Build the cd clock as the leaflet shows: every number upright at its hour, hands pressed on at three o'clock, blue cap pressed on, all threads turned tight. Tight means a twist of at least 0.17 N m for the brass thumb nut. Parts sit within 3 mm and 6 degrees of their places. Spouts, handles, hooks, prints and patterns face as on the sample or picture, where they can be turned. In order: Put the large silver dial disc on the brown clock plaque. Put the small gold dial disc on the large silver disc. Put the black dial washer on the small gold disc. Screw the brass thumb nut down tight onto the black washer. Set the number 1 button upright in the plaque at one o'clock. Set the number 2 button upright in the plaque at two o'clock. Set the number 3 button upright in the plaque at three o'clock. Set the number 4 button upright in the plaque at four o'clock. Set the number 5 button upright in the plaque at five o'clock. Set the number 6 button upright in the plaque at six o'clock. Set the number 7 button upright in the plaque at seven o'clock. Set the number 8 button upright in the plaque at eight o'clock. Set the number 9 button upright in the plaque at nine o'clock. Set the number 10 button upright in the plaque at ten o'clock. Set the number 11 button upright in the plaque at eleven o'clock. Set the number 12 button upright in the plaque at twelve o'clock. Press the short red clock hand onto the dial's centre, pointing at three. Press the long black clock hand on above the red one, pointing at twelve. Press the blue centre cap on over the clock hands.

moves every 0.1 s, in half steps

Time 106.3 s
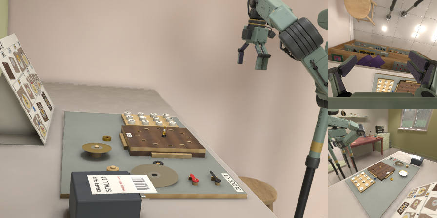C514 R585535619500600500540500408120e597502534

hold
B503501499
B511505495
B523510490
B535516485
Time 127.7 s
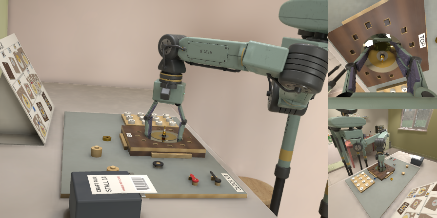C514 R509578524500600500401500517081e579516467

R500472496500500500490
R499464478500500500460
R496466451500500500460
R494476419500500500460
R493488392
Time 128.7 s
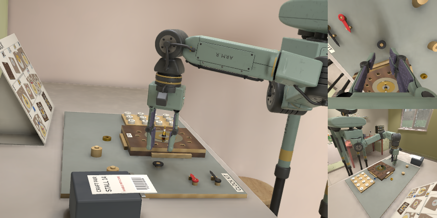C514 R506574484500600501401500517037e593521463

R498538466
R499524490
R500510498
hold
hold
hold
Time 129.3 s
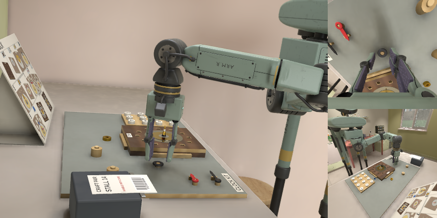C514 R506579481500600500401500517037e594524462

R498508498
R499514496
R500516496
R500512498
R500508500
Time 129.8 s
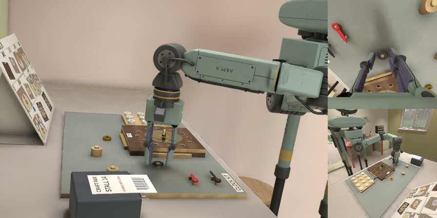C514 R506581481500600500401500517037e594525462

hold
hold
R500500500500500500463
hold
hold
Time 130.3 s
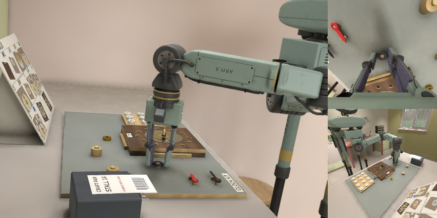C514 R506582481500600500401500517027e594526462

hold
hold
hold
hold
hold
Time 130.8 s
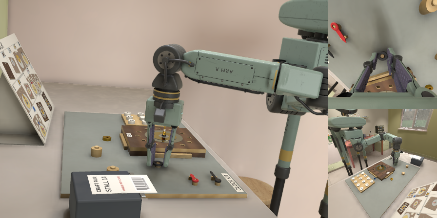C514 R506582481500600500401500517025e594526462

R500488500
R500472502
R501452508
R501438522
R503432555
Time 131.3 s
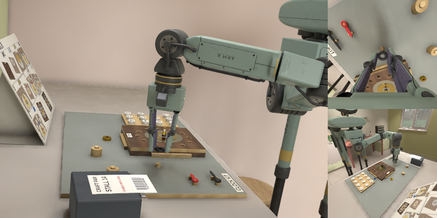C514 R506571484500600500401500517025e594521463

R507438592
R509460620
R510482630
R508496630e456480515
R508504616e449502508
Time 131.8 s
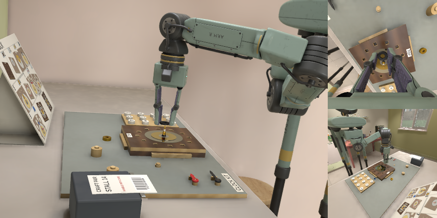C514 R508564511500600499402500517025e587512468

R507514588e452528498
R505522557e462530497
R501516526
hold
hold
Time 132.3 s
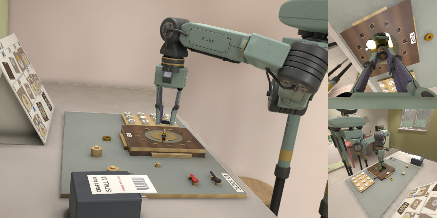C514 R509567524500600500401500517025e579515468

hold
R500510498
R500522498
R500532498
R500536500
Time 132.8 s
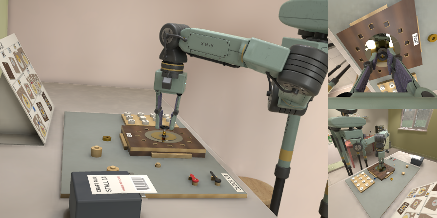C514 R509572524500600500401500517025e579517467

R500532500
R500526500
R500516500
R500510500
hold
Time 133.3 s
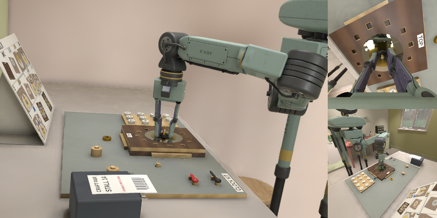C514 R509577524500600500401500517025e579519467

hold
hold
R500502500500500500510
R500502500500500500508
hold
hold
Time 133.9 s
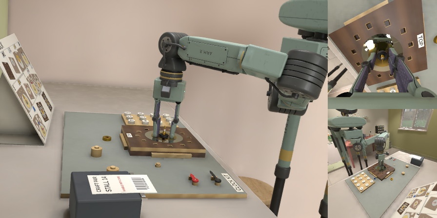C514 R509577524500600500401500517033e579519467

hold
hold
R500486500
R500470500
R500456500
R496448500
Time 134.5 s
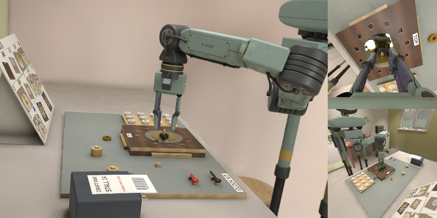C514 R509572524500600500402500517033e579517467

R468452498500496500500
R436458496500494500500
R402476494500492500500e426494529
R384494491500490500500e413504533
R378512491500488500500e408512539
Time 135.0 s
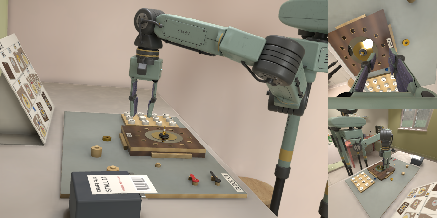C514 R491563523500600500401500512033e566514473

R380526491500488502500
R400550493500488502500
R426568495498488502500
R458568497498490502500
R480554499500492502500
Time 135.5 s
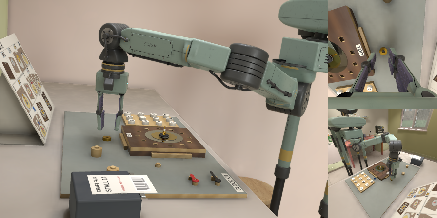C514 R469576521501600500400501501033e549520481

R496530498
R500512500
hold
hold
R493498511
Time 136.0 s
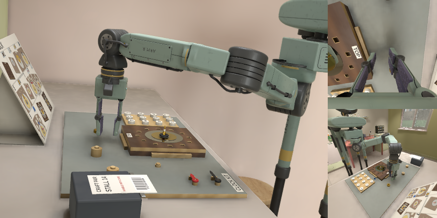C514 R469579521500600500400500500033e549522480

R485496522
R480498532
R482504528
R490504519
hold
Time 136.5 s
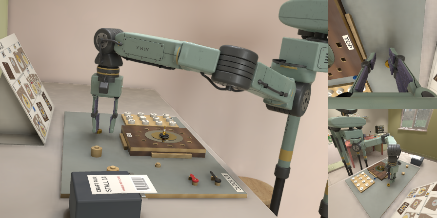C514 R465579527500600500400500500033e544522484

hold
hold
R488496517
R478494533
R472498543
R475506541
